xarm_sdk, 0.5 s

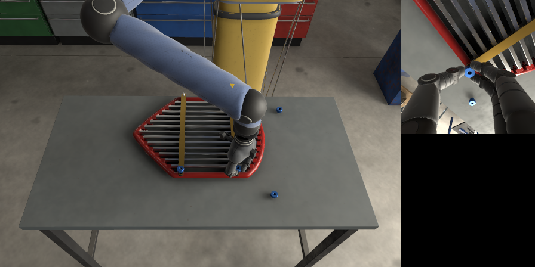R 720 -94 921, 0 0 -100, -78 63 0, 9, tips 0 -17 176, 15 14 177, -15 16 177. Base. Camera 1266 -232 1881, -59 1 -81, -1 100 1
arm.set_servo_cartesian([720.2, -93.9, 920.7, -180.0, 0.1, -128.8])
arm.set_gripper_position(52)
arm.move_thumb(0.0, -17.2, 175.9)
arm.move_index(15.2, 13.6, 177.3)
arm.move_middle(-15.2, 15.6, 177.4)
base.move(0.0, 0.0, 0.0)

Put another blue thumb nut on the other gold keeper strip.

arm.set_servo_cartesian([716.6, -94.6, 920.2, -180.1, 0.3, -186.4])
arm.set_gripper_position(0)
arm.move_thumb(0.0, 8.8, 162.5)
arm.move_index(15.2, -4.5, 169.2)
arm.move_middle(-15.2, -8.0, 166.6)
